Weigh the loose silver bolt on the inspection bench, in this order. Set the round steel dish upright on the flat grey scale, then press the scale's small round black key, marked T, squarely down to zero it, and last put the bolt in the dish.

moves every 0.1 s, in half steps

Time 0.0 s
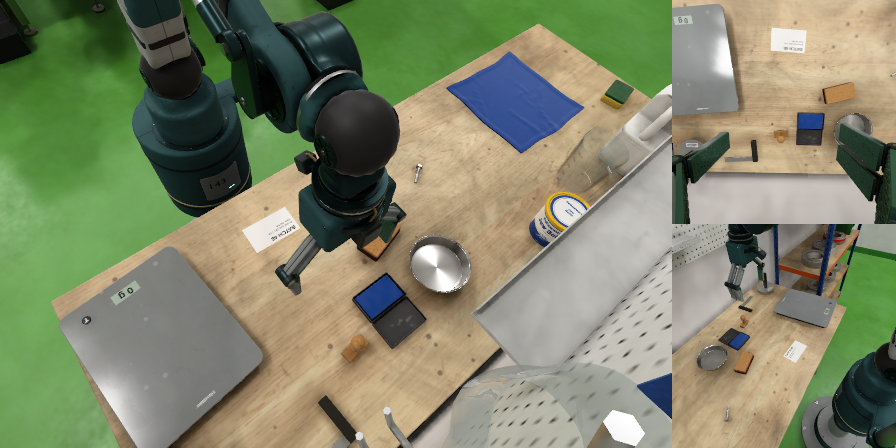C561 R511655315500600500579500562164e419527435

hold
R505502502
R513508505
R528518510
R543526515
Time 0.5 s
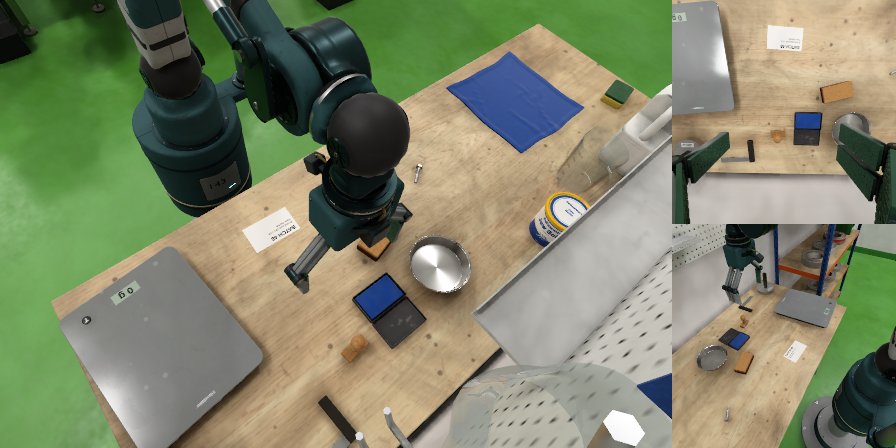C561 R515658317500600500579500562164e420527434

R559538523
R575548530
R590554535
R595556537
R595558537
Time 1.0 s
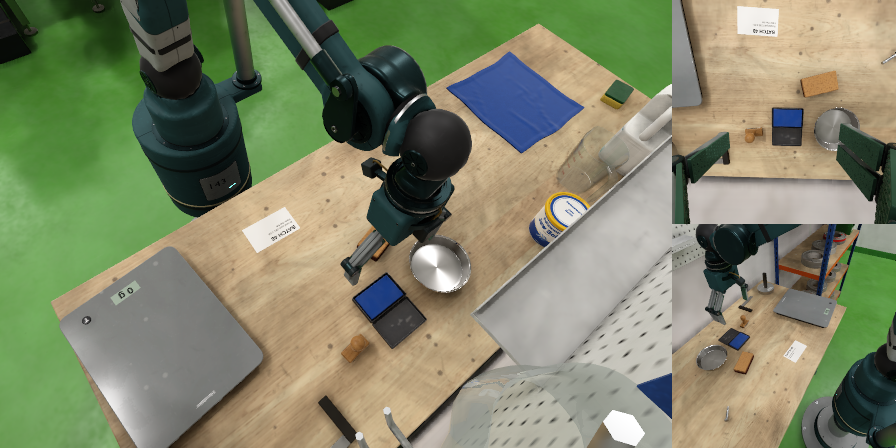C561 R538672326499600499579502562164e432529426

R594558535
R595558537
R595560537
R594562535
R590566535
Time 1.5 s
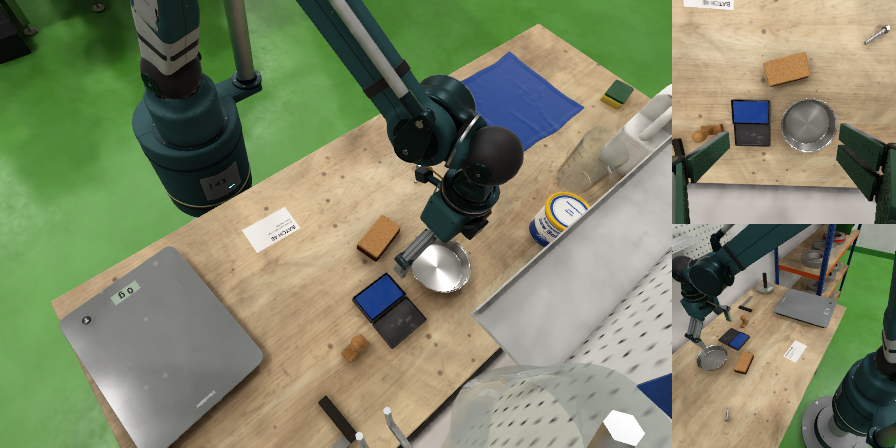C561 R564689336498600499579502562164e451534417

R579570530
R566572525
R546568518
R525564509
R510550503
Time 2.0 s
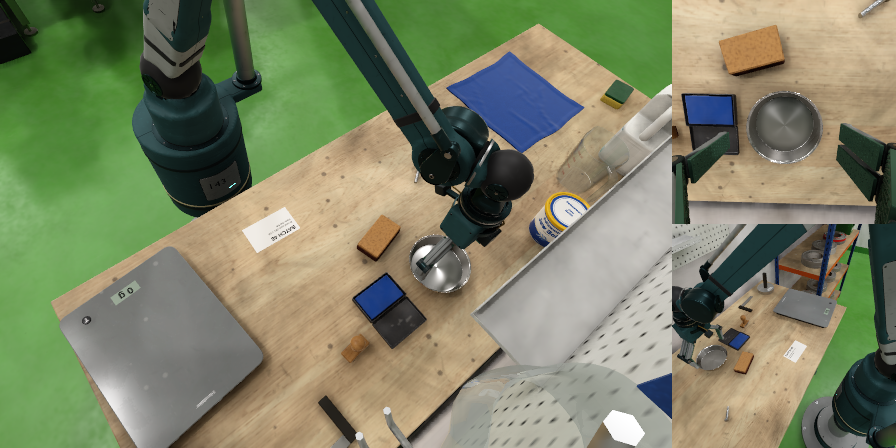C561 R577708342499600499579501562164e468542410

R504532500
R500514500
hold
hold
R500502500
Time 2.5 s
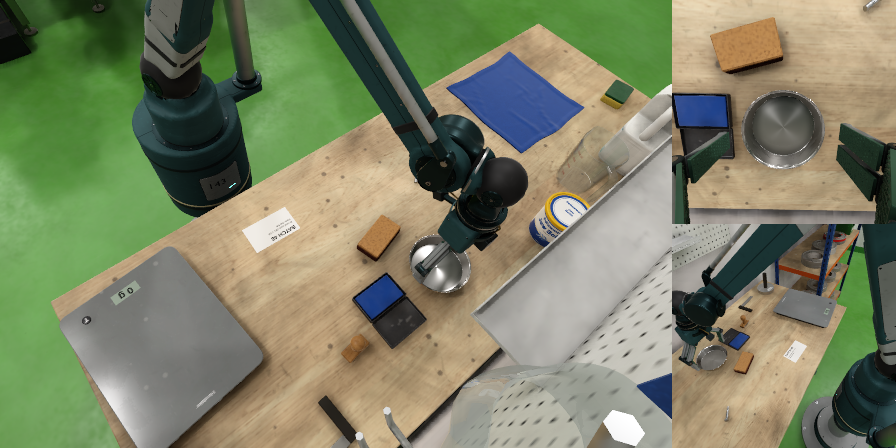C561 R577711342500600500579500562164e470543408

R500510500
R498522501
R497538499
R497548499
R500540500
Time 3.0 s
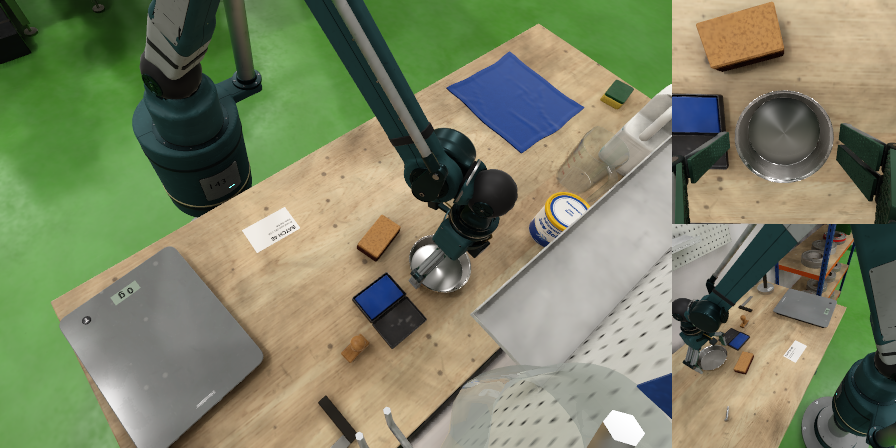C561 R577721342500600500579500562164e474546406

R498524501
R500510500
hold
R500500500500500500474
hold
hold
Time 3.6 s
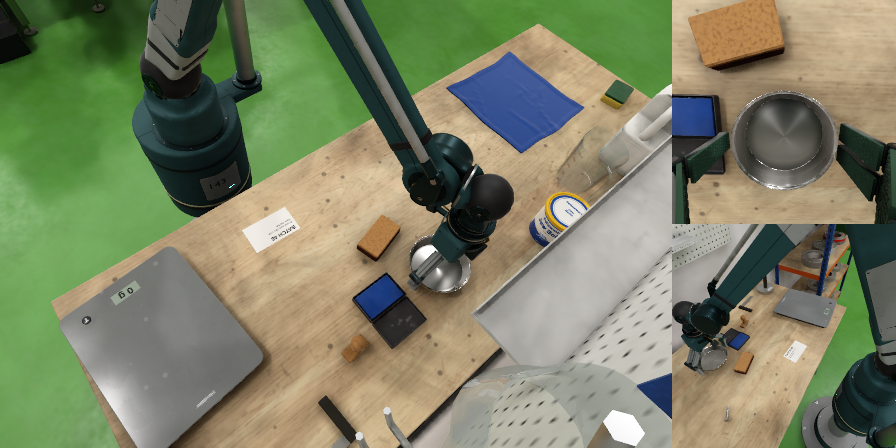C561 R577723342500600500579500562164e476547404

hold
hold
hold
hold
hold
R500490500
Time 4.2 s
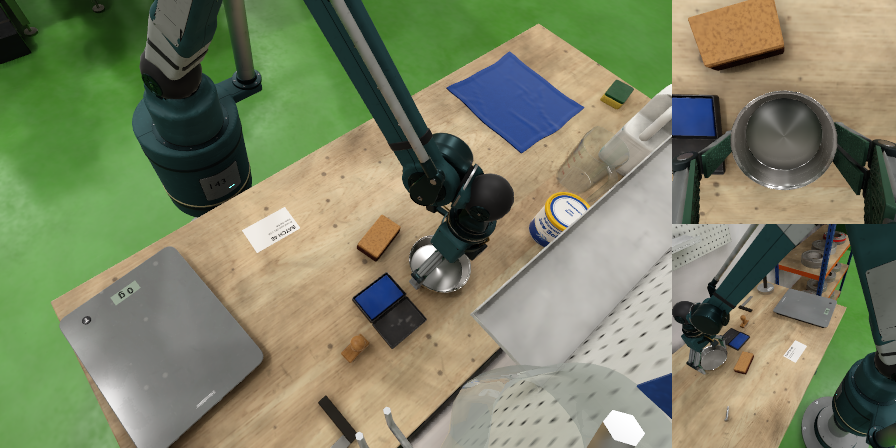C561 R577722342500600500579500562147e476547404

R500476500
R496454500
R490434497
R470420491
R446416483
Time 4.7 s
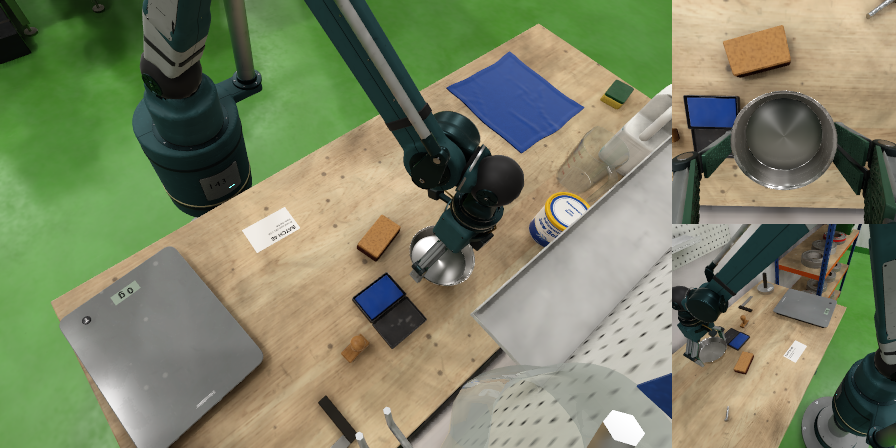C561 R572706340500600500578500562147e467542409

R416432474
R396454467
R388478464
R383490463
R383498462
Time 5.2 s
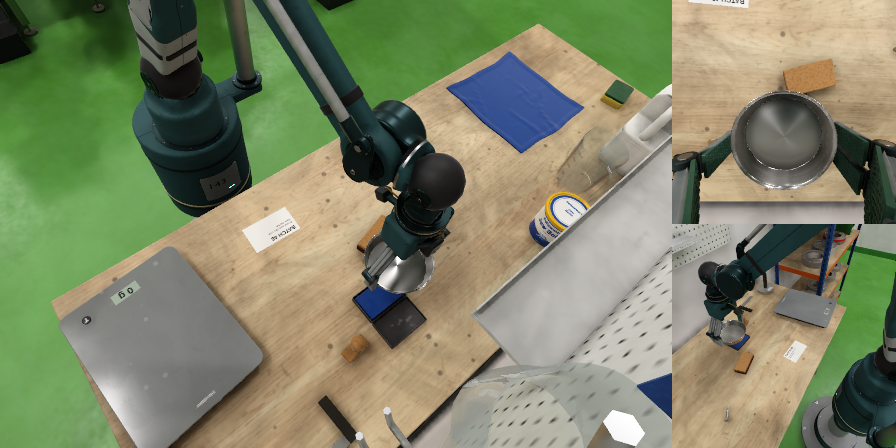C561 R543697331502600501578498562147e446533415

R381500462
R383500462
R383500462
R383500462
R381500462
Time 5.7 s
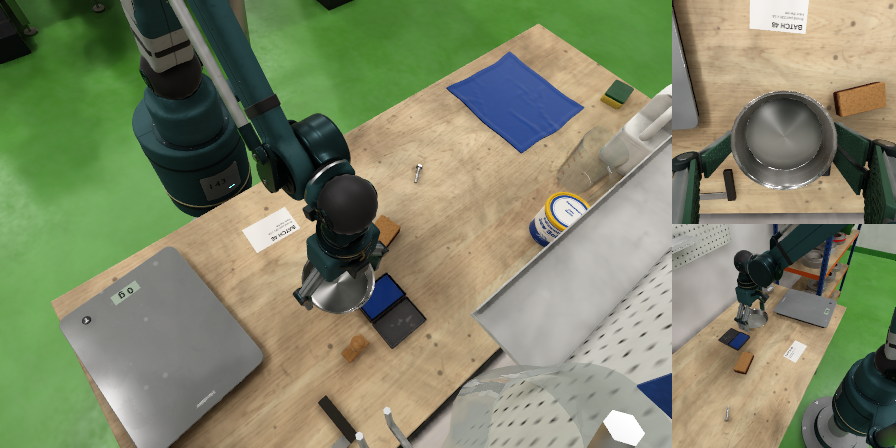C561 R511697320502600501578498562147e433530419

R381500462
R381500462
R383500462
R383500462
R381498462
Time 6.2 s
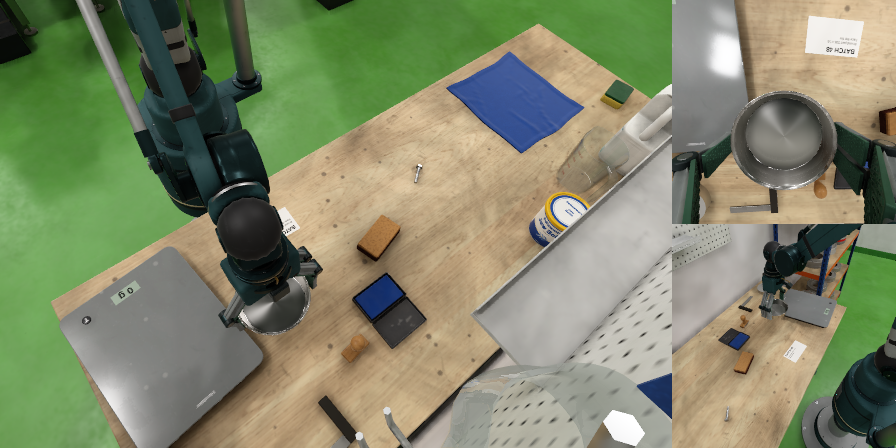C561 R478697309503600501578497562147e424529422

R381498462
R381500462
R383502462
R383502462
R383506463
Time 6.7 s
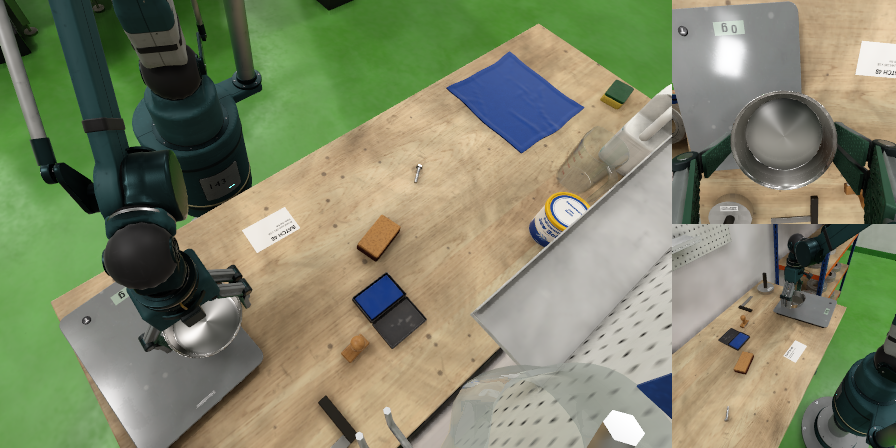C561 R446698299503600501578497562147e418529421

R389516466
R400526467
R427540474
R452546483
R477540490
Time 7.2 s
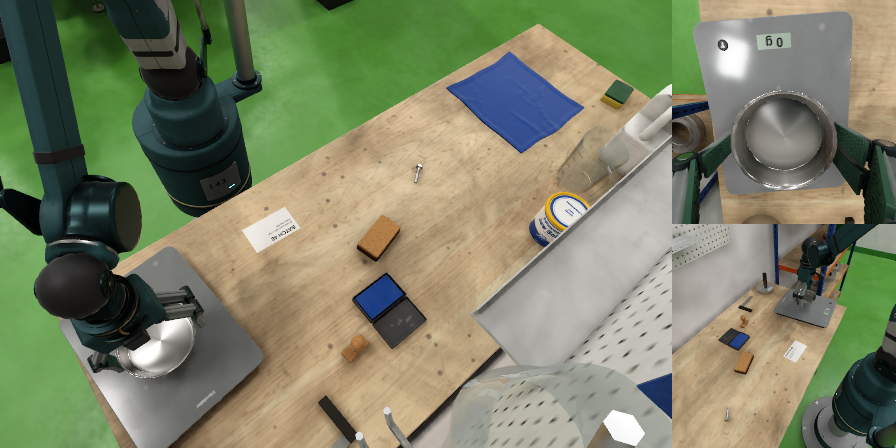C561 R426707292501600500579499562147e415531410

R492526497
R500512500
hold
hold
hold
R500504500
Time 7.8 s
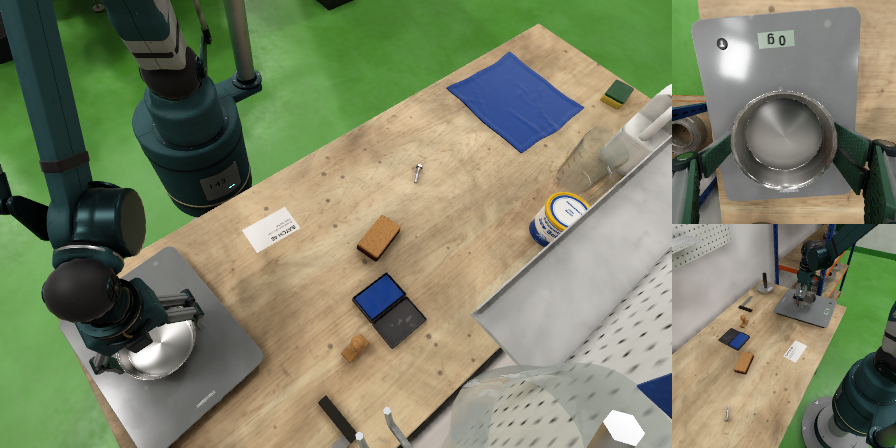C561 R425710292500600500579500562147e416531406

R500512500
R500516500
R499516498
R499512498
R500512500500500500516
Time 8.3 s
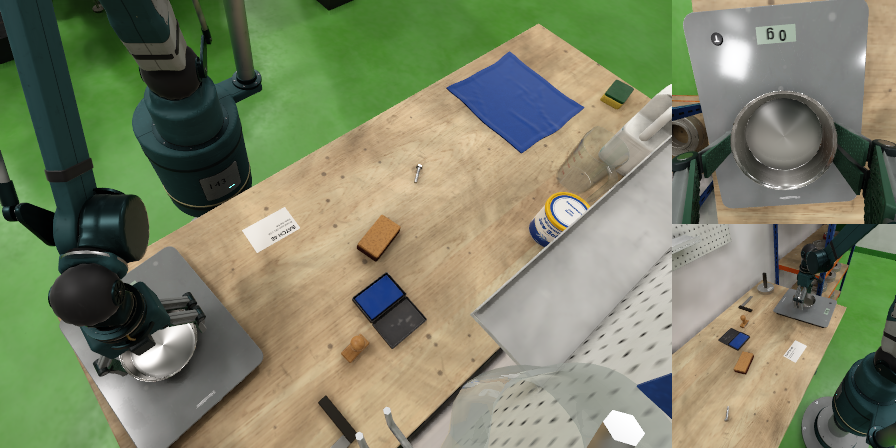C561 R425714291500600500579500562147e416533403

hold
R500502500
hold
hold
hold
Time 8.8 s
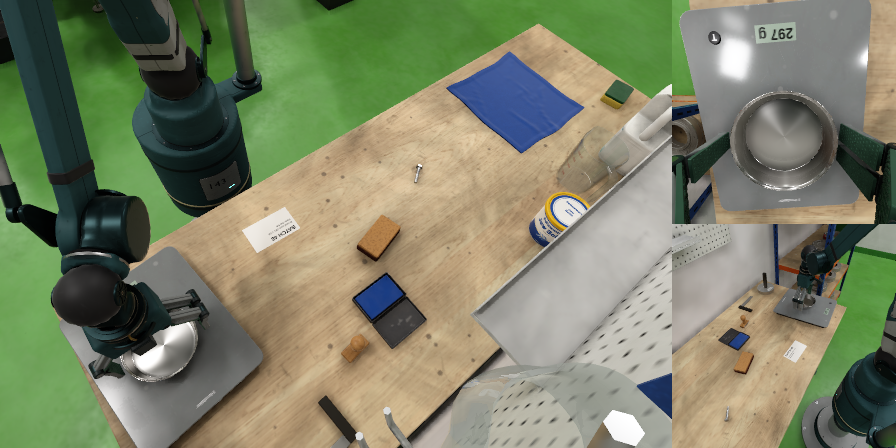C561 R425715292500600500579500562164e416533402

hold
hold
R500490500
R500476500
R499458503
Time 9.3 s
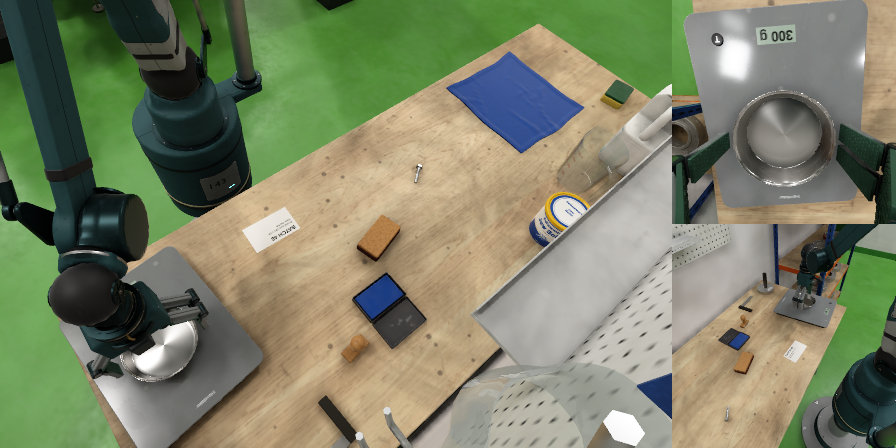C561 R425713291500600500579500562164e416532404

R493446503500500500460
R463444511500500500460
R430450520500500500460
R406466530
R393484533
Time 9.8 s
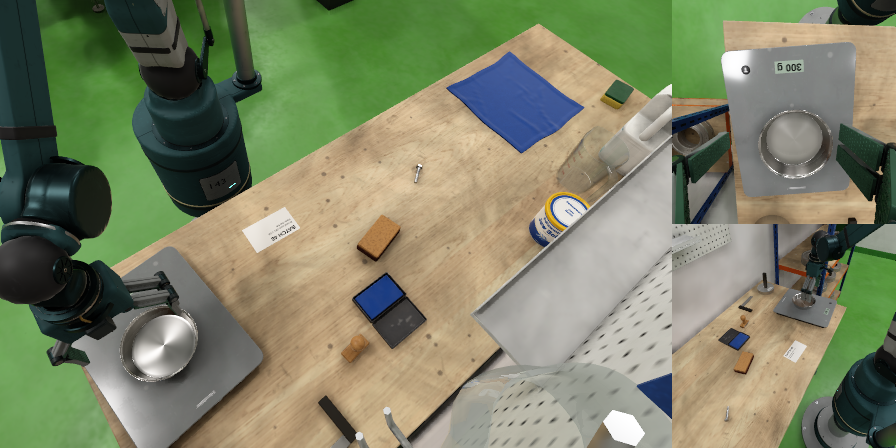C561 R412699295502600500578498562159e412529419

R386500534500500504460
R391512534500500504460
R403530531500502506460
R421546524502502506460
R451556513502500506460
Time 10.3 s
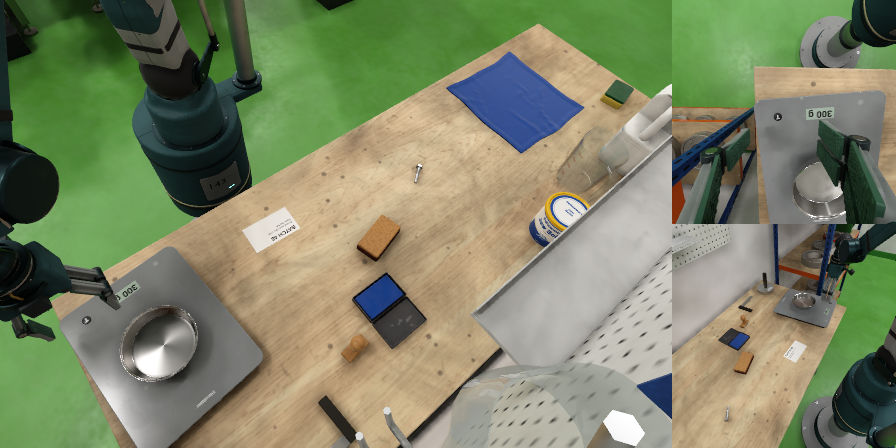C561 R385705303503600499579498562101e407529419

R475556508502500506460
R493544503502500506460
R496528500502500504460
R501512502501500502460
R500502500501500502460
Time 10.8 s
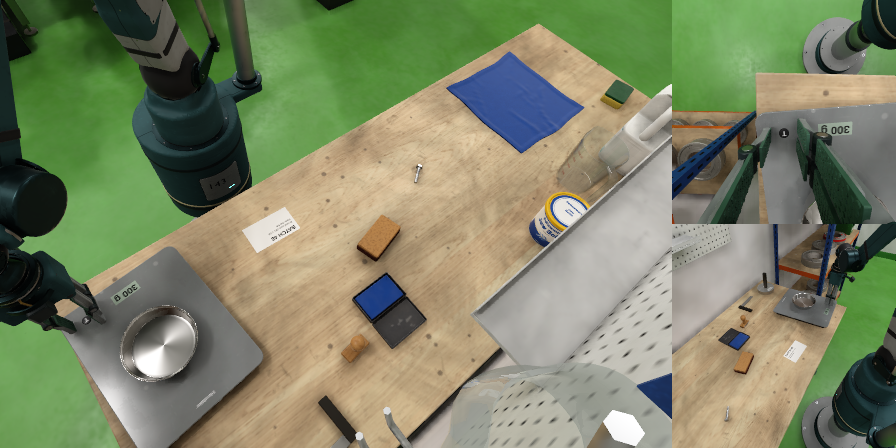C561 R381715304501600500579500562043e405531410

R500500500501500502460
R500500500500500500460
R500500500500500500460
hold
hold
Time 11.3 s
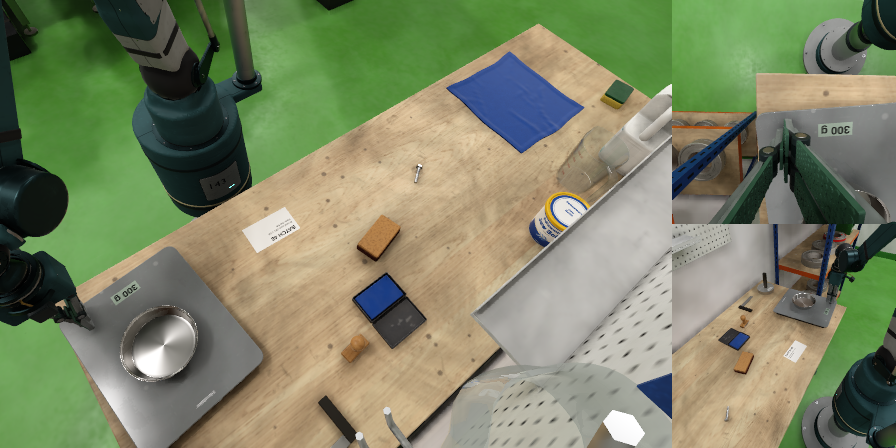C561 R381715304500600500579500562000e405531410

hold
hold
hold
hold
R500502500
R500504500
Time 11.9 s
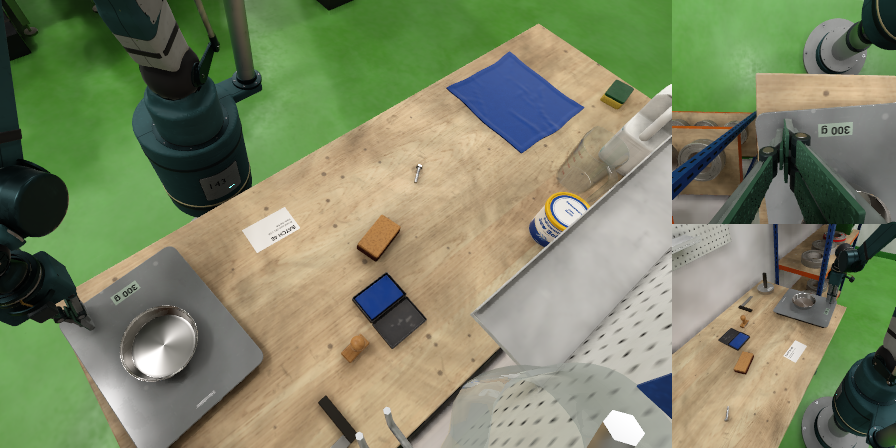C561 R381715304500600500579500562000e405531410

R500506500
R500506500
R500504500
R500504500
R500506500
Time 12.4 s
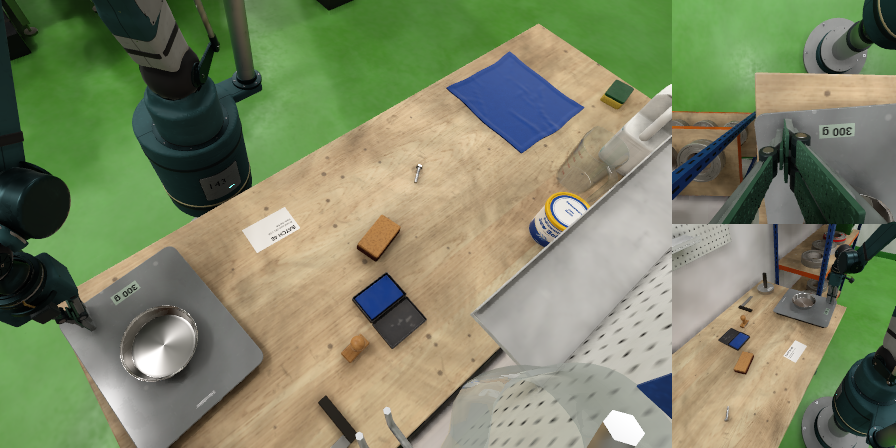C561 R381717304500600500579500562000e404531409

R500506500
R500506500
R500506500
R500500500
hold
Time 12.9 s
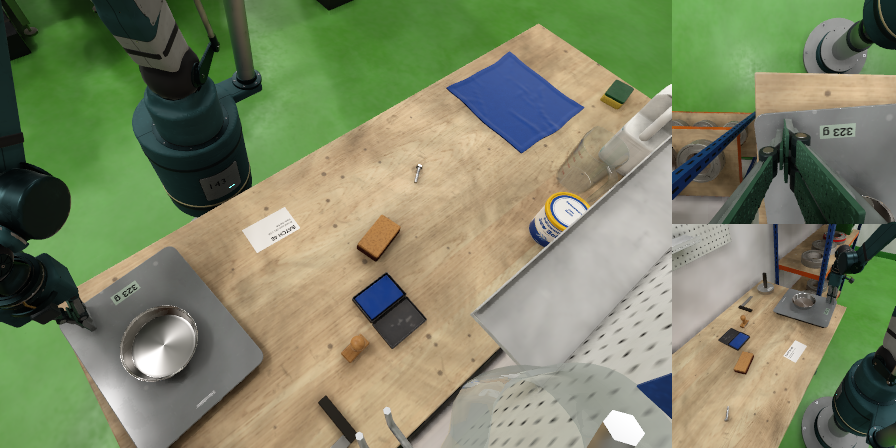C561 R381717304500600500579500562000e404531408

hold
hold
hold
hold
R500490500
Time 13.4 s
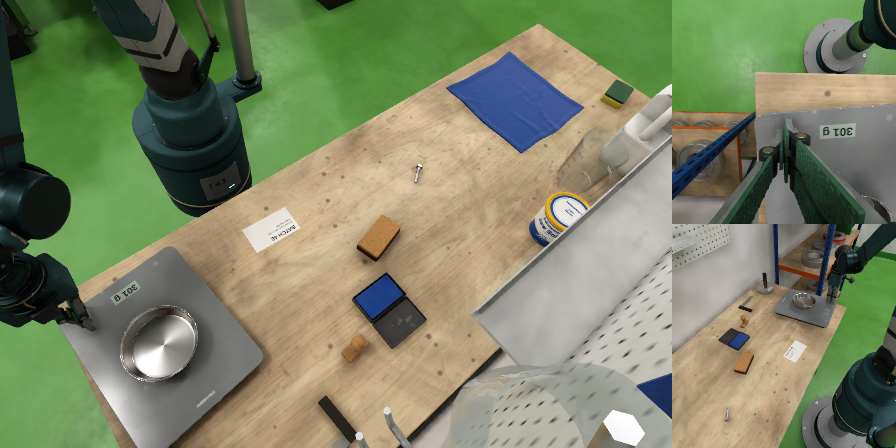C561 R381717304500600500579500562000e404531408

R500476500
R505456502
R514442507500500500540
R540436523500502500540
R569440537500504500540
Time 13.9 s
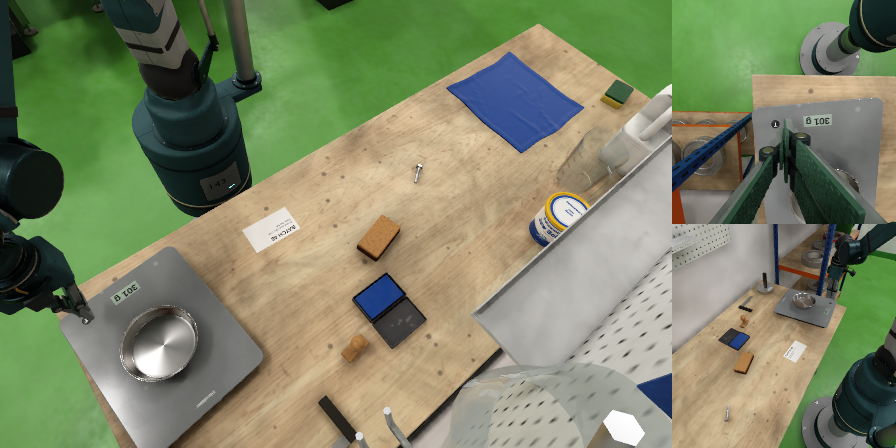C561 R388702308500600501579500561000e408528422

R592458551498508501540
R603478555497510499540
R609490559499512498527
R610498559500512496500
R610502559502512495500
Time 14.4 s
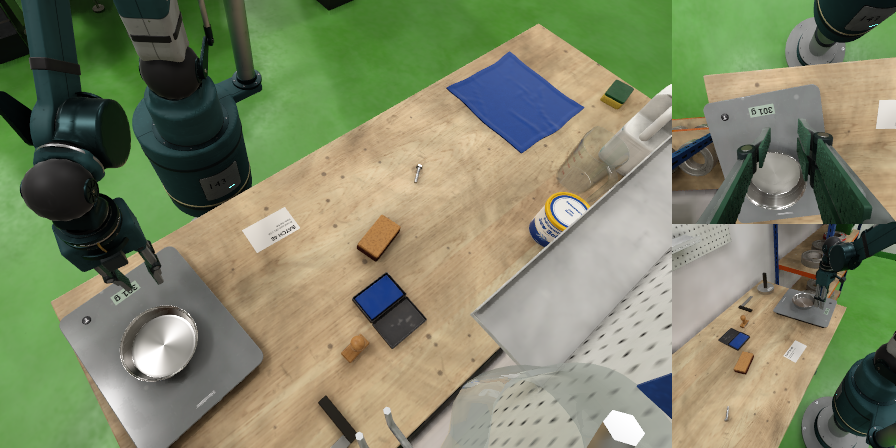C561 R416697323497600499585503552045e412527446

R609502559501514493500
R608500557501514493500
R604500559501514493500
R603502555501516493500
R601502556503516492500
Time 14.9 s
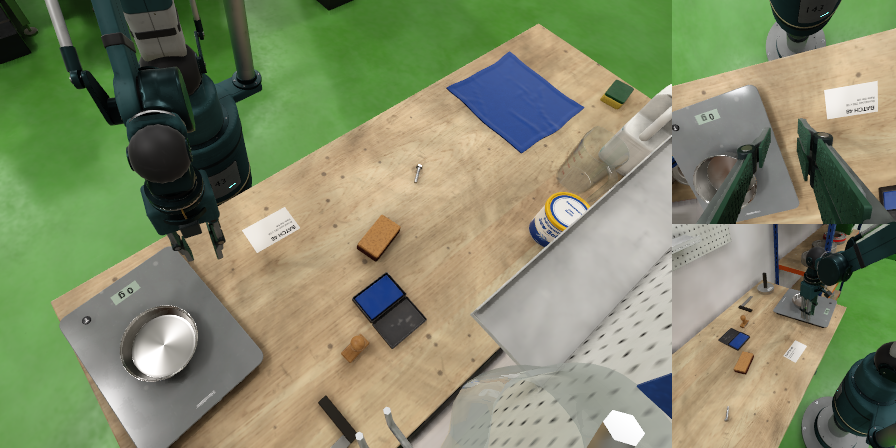C561 R445697339496600498592504539045e408527457

R602502553503514492500
R600500554503514492500
R598502555503516492500
R597502551503516492500
R597502551503516492500
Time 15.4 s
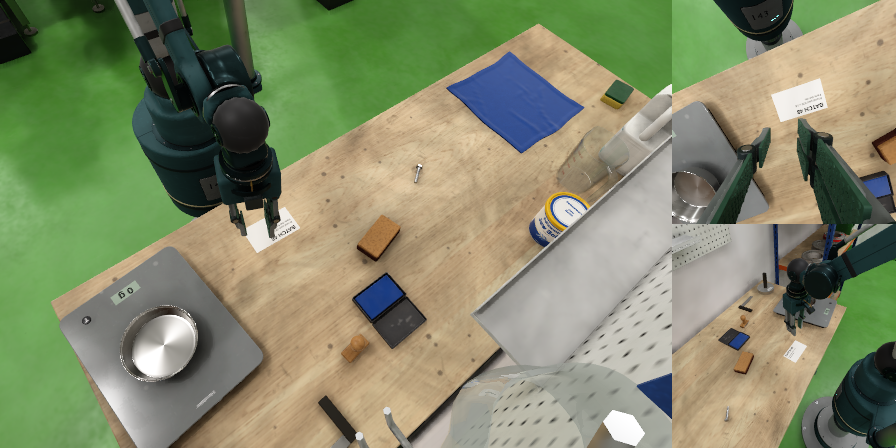C561 R472697354496600498597504525045e403527458

R597500553505516491500
R600500554505516491500
R602502553503516492500
R604502555503516492500
R606500558505518491500
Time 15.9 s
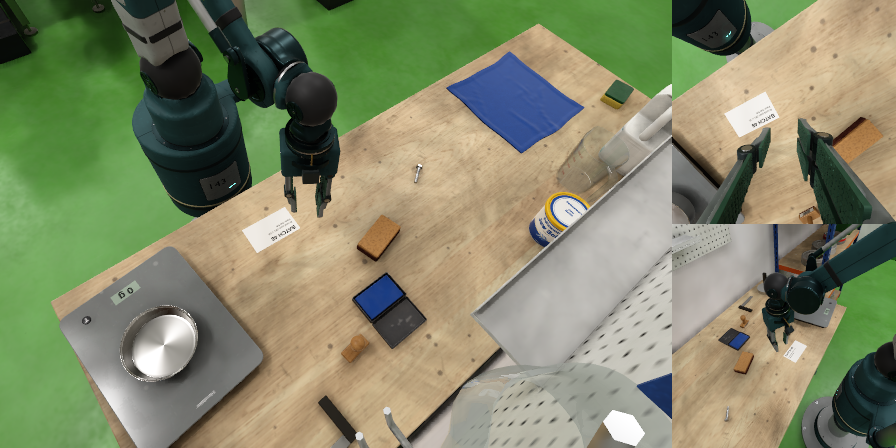C561 R499697370497600497600503510045e405527451

R609500559506518493500
R610502559506516493500
R612502558506516493500
R610500559504516494500
R610500559504516494500
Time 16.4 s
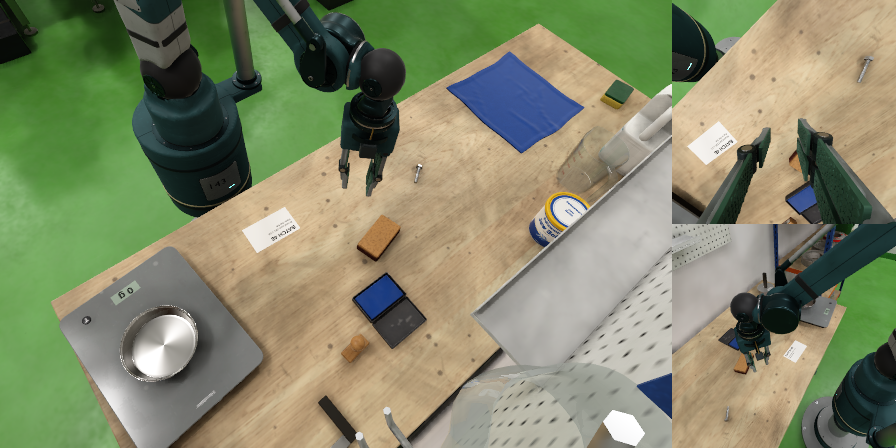C561 R529697386498600497600502493045e417527442

R610500559506516493500
R610502559506516493500
R610504559505514496500
R610508559505514496500
R604522555504514494500
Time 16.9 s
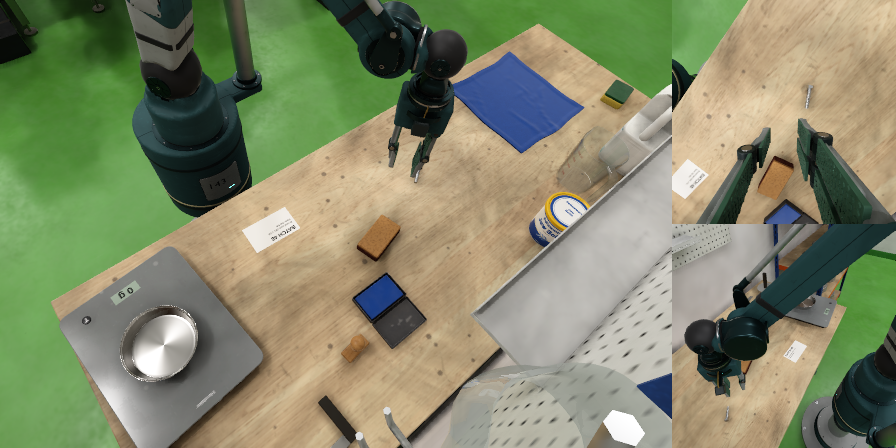C561 R558699403498600498598502479045e437529437

R591534547504512494500
R566548535503510497500
R541554522503506497500
R522546511503504497500
R508530503503502497500
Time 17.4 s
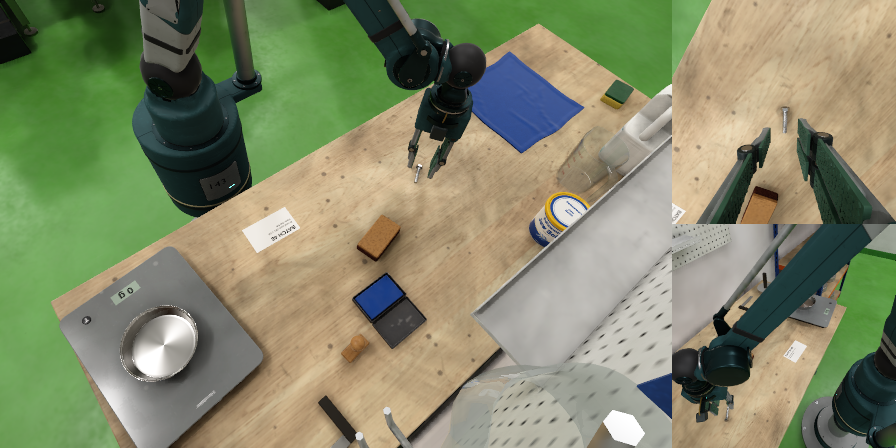C561 R571711410499600499596501472045e457534435

R500514500
hold
hold
R500512500
R500524500
